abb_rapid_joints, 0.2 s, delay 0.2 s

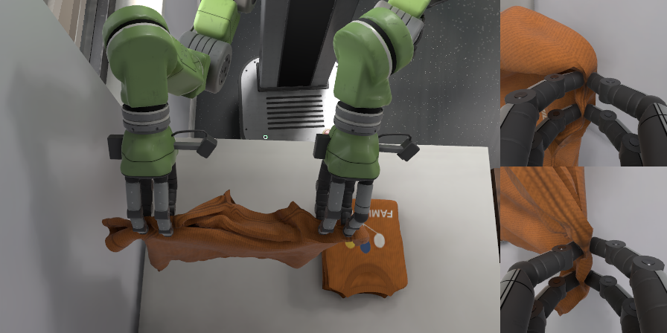R joints 22 23 47 91 135 148 114, 615 -348 549, 76 -5 -64, 64 -3 76, 0, tips 17 -5 147, 18 11 148, -18 6 148, -18 -9 148. L joints -35 26 55 67 116 125 -24, 629 -89 550, 76 -13 -64, 65 1 76, 0, tips 18 9 146, 18 -7 146, -18 -8 147, -18 7 147. Torso joints 805. Base. Camera 705 -216 1203, -25 1 -97, 5 100 0
T_ROB_R: MoveAbsJ [21.9,23.1,47.4,91.2,135.2,147.6,113.6], vmax, fine, tool0;
T_ROB_R: g_MoveTo 0.5;
T_ROB_R: Set_thumb [16.7,-5.5,147.4];
T_ROB_R: Set_index [18.4,11.0,148.3];
T_ROB_R: Set_middle [-18.4,6.4,147.7];
T_ROB_R: Set_ring [-18.4,-8.9,147.6];
T_ROB_L: MoveAbsJ [-35.3,26.3,55.2,67.3,116.1,125.5,-24.3], vmax, fine, tool0;
T_ROB_L: g_MoveTo 0.1;
T_ROB_L: Set_thumb [17.7,9.0,146.4];
T_ROB_L: Set_index [18.4,-7.1,146.4];
T_ROB_L: Set_middle [-18.4,-8.5,147.1];
T_ROB_L: Set_ring [-18.4,6.7,147.4];
Set_torso [805.0];
Set_base [0.0,0.0,0.0];

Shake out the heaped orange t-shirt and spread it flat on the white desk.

T_ROB_R: MoveAbsJ [21.9,23.1,47.4,91.3,135.3,147.5,113.6], vmax, fine, tool0;
T_ROB_R: g_MoveTo 0.0;
T_ROB_R: Set_thumb [18.4,20.5,131.9];
T_ROB_R: Set_index [18.4,-27.2,124.2];
T_ROB_R: Set_middle [-18.4,-29.5,123.6];
T_ROB_R: Set_ring [-18.4,27.2,124.1];
T_ROB_L: MoveAbsJ [-35.3,26.2,55.2,67.4,116.1,125.4,-24.2], vmax, fine, tool0;
T_ROB_L: g_MoveTo 0.0;
T_ROB_L: Set_thumb [18.5,-14.3,132.9];
T_ROB_L: Set_index [18.4,26.6,124.9];
T_ROB_L: Set_middle [-18.4,26.7,124.0];
T_ROB_L: Set_ring [-18.4,-29.0,123.6];
Set_base [-0.1,0.0,0.0];
